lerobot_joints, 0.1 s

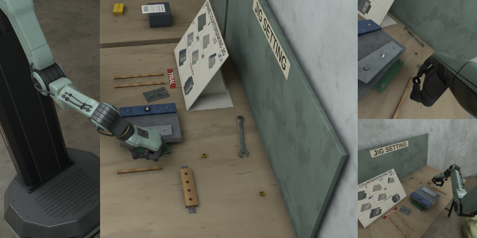R joints 2 17 89 29 -82 -52, 632 87 66, 0 0 -100, 62 79 0, 11, tips 22 35 129, 24 75 131, 8 54 78, -14 51 69. Torso joints 746. Base. Camera 1405 -547 1223, -50 51 -70, 71 70 0
{"j1.pos": 2.5, "j2.pos": 16.5, "j3.pos": 88.9, "j4.pos": 29.4, "j5.pos": -82.5, "j6.pos": -52.3, "grip.pos": 9, "thumb_x.pos": 22.1, "thumb_y.pos": 34.9, "thumb_z.pos": 128.9, "index_x.pos": 24.0, "index_y.pos": 75.4, "index_z.pos": 130.5, "middle_x.pos": 8.3, "middle_y.pos": 53.8, "middle_z.pos": 77.6, "ring_x.pos": -13.6, "ring_y.pos": 50.6, "ring_z.pos": 69.3, "t1.pos": 746.4, "forward.pos": 0.0, "left.pos": 0.0, "turn_left.pos": 0.0}

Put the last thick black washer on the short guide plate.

{"j1.pos": 1.0, "j2.pos": 15.0, "j3.pos": 93.6, "j4.pos": 28.7, "j5.pos": -84.8, "j6.pos": -49.4, "grip.pos": 0, "thumb_x.pos": 22.1, "thumb_y.pos": 37.9, "thumb_z.pos": 127.5, "index_x.pos": 23.8, "index_y.pos": 72.4, "index_z.pos": 129.1, "middle_x.pos": 8.3, "middle_y.pos": 53.8, "middle_z.pos": 77.5, "ring_x.pos": -13.6, "ring_y.pos": 50.7, "ring_z.pos": 69.2, "t1.pos": 746.4, "forward.pos": 0.0, "left.pos": 0.0, "turn_left.pos": 0.0}
